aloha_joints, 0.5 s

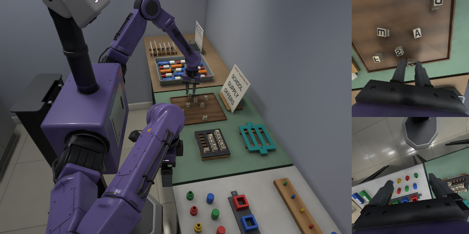R joints 146 67 63 142 86 111 -146, 298 -199 236, 0 0 -100, 0 100 0, 94. L joints 149 28 -16 109 -15 -40 80, 434 434 50, 0 0 -100, -98 22 0, 27. Torso joints 753. Base. Camera 307 -588 819, 3 73 -69, 100 -3 1
[2.597, 0.496, -0.285, 1.899, -0.259, -0.703, 1.388, 0.29, 2.545, 1.174, 1.102, 2.471, 1.506, 1.932, -2.555, 1.00, 0.753, 0.000, 0.000, 0.000]

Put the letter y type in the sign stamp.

[2.543, 0.504, -0.276, 1.888, -0.271, -0.655, 1.381, 0.29, 2.544, 1.174, 1.102, 2.470, 1.506, 1.932, -2.555, 1.00, 0.753, 0.000, 0.000, 0.000]
